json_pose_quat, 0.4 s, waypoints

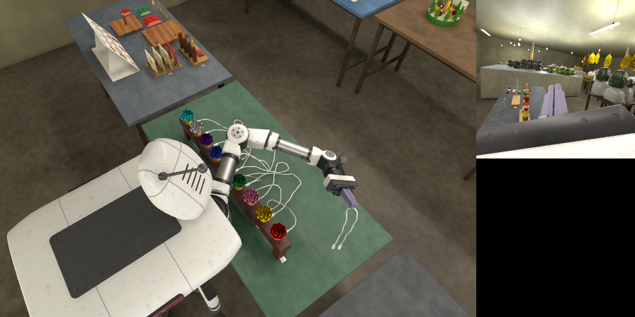R 661 -254 1237, -38 -90 21, -82 44 36, 0. Base. Camera 65 -448 2248, 32 47 -82, 81 -58 -2
{"arm": {"position": [0.661, -0.254, 1.237], "rotation": [0.719, 0.438, -0.449, 0.300], "gripper": 0.000}, "base": [0.000, 0.000, 0.000]}

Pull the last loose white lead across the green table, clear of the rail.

{}
